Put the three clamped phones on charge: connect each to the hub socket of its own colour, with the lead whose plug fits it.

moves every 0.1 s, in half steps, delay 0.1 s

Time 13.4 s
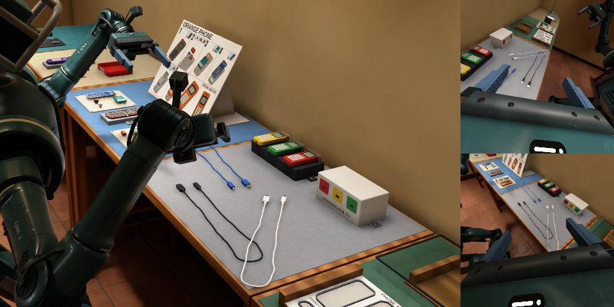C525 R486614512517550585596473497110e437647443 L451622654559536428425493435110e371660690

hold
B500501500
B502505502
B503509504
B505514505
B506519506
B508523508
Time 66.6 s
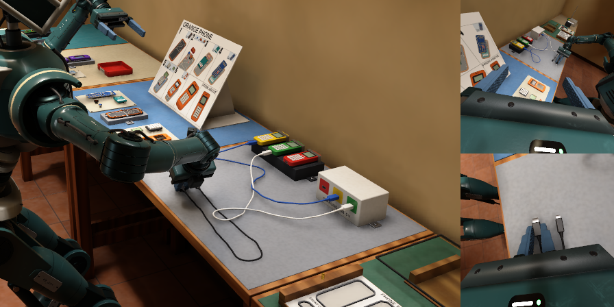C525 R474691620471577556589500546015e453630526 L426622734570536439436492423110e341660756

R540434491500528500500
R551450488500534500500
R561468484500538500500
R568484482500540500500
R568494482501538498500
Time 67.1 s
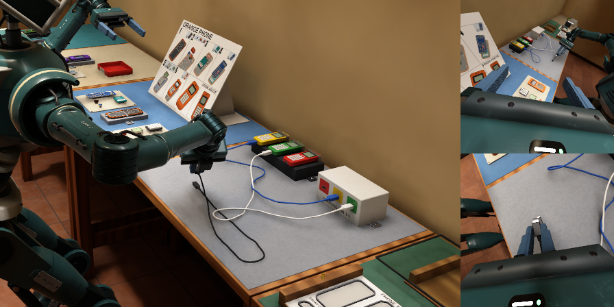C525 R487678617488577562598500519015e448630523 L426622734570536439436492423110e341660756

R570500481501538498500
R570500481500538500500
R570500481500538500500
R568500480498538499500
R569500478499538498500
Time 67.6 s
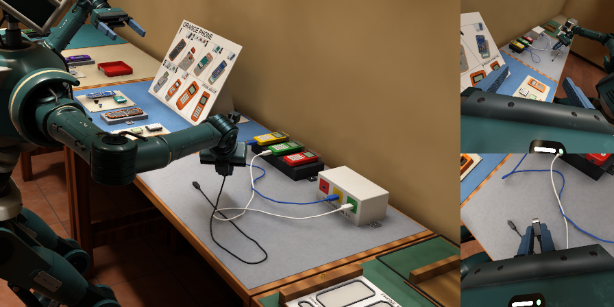C525 R504678612508577563599501487015e449630523 L426622734570536439436492423110e341660756

R569500478501538498500
R569500478500538500500
R569500478498538499500
R569500478499538498500
R569498477501538498500e518486516 Le499500502
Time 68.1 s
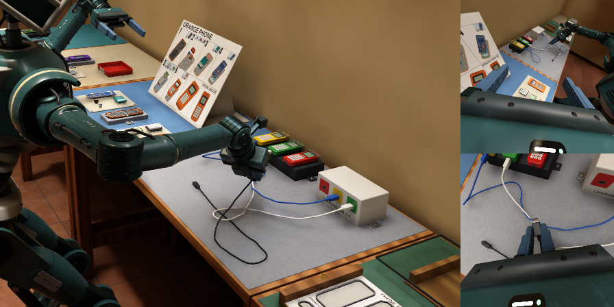C525 R525678606532578555586500450015e453629526 L426622734570536439436492423110e341660756

R567498476501538498500
R570496475501540498500
R567504478500540500500
R569508485498538499500
R570516495498532499500
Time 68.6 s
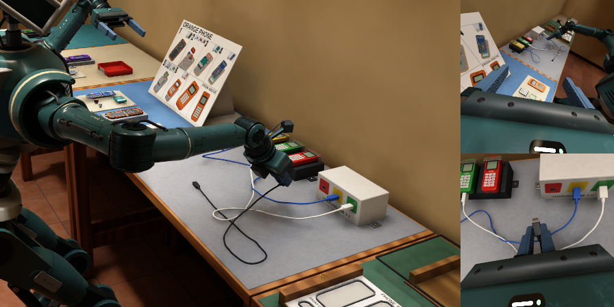C525 R543678600549577540563500422015e460625533 L426622734570536439436493423110e341660756

R565524506500524500500
R552524513501514498500
R535520515
R518512509
R505504504500500500500
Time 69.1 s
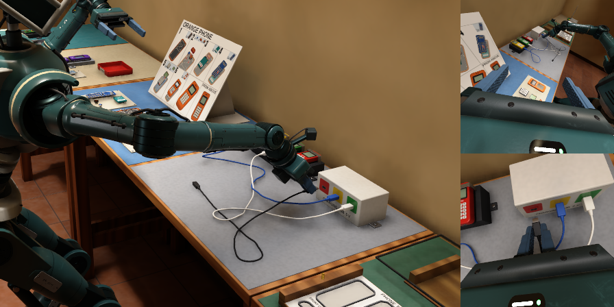C525 R556684602555577532551500414015e467624542 L426622734570536439436492423110e341660756

hold
hold
R507502504
R516502511500502500500
R518500511
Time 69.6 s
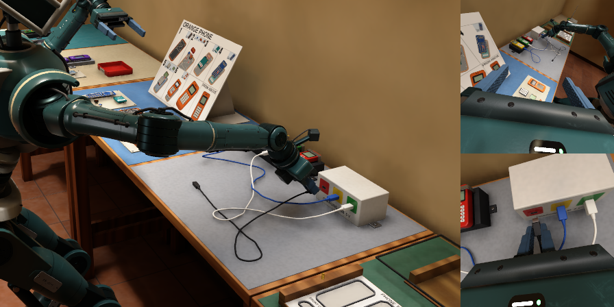C525 R559685604555577532550500413015e469624545 L426622734570536439436492423110e341660756

R514500508
R511500505
R508500507
R507498504
hold
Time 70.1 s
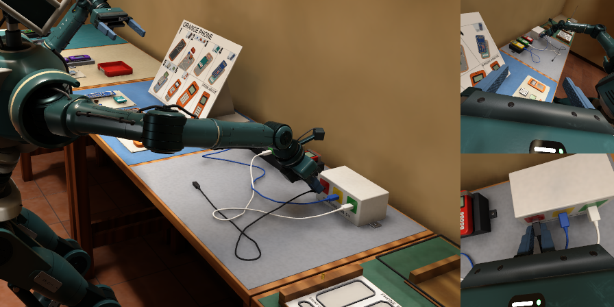C525 R561685605554578531550500413015e471624547 L426622734570536438436493423110e341660756

hold
R510498507
R516498511
R521498512
R523498513
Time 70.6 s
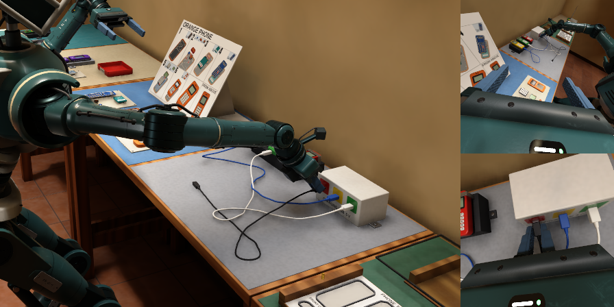C525 R562685606553579531550500413015e471624549 L426621734570536438436493423110e341660756

R521498512
hold
hold
R507498504
R498500499
R496498499
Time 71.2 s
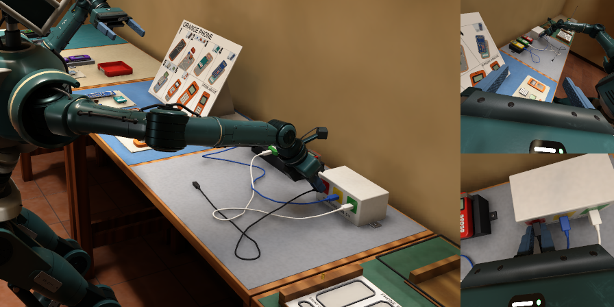C525 R562685606554578531550500413015e471624549 L426622734570536439436492423110e341660756

hold
hold
R498498499500500500515
hold
hold
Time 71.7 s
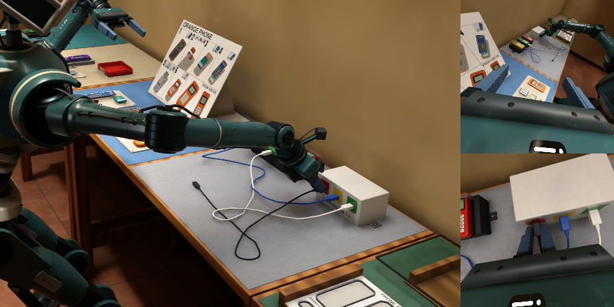C525 R562684606555577532550500413025e471624548 L426622734570536439436492423110e341660756

hold
R498498499
R485480494
R470462489500496500500
R452462492500484500500e469488456
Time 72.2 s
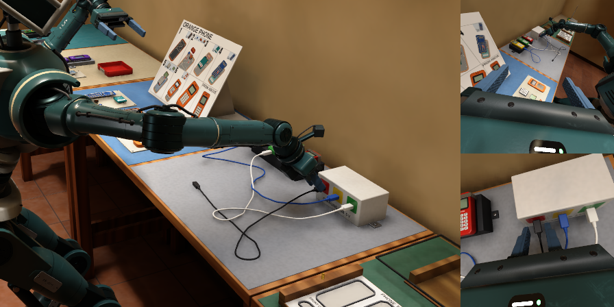C525 R559680604555577532551500414030e469623544 L426622734570536438436492423110e341660756

R438474499500472500500
R434486504501464502500
R438496507501460502500
R441502510500460500500
R441504510500462500500
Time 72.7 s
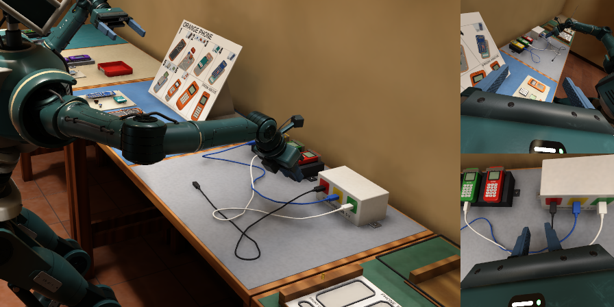C525 R542676605542577548575500434030e460625533 L426622734570536438436492423110e341660756

R439502509501462502500
R437502509501460502500
R437500509500460500500
R438502507500460500500
R438502507500460500500
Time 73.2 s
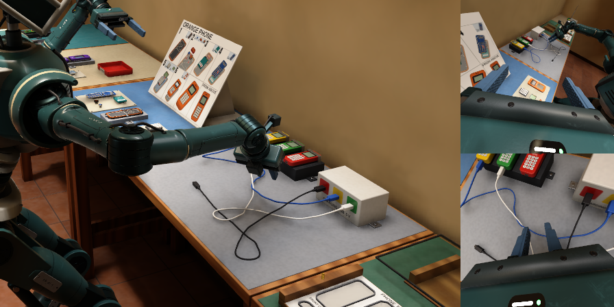C525 R525676607522577560594500465030e455628528 L426622734570536438436492423110e341660756

R440502507501462502500
R438500507501462502500
R438500507500460500500
R438502505500460500500
R438504505499462502500
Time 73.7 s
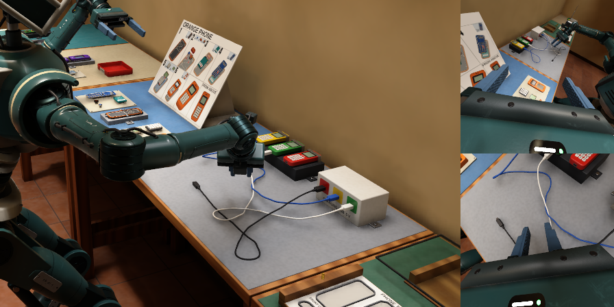C525 R509677609499577564600500501030e452629525 L426622734570536438436492423110e341660756

R440506507499462502500
R441510510500462500500
R445516511502462501500
R449520512502466501500
R454526516500476500500
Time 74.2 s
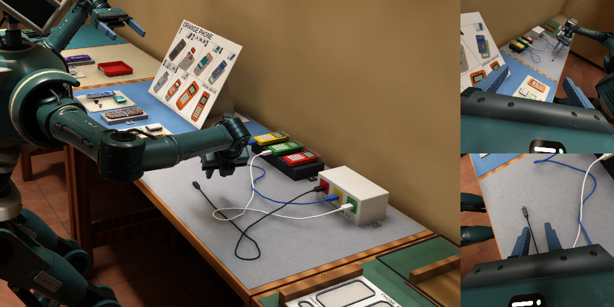C525 R493680611477576561594500535030e452630526 L426622734570536439436492423110e341660756

R462528516500486500500
R478518510
hold
hold
hold
hold
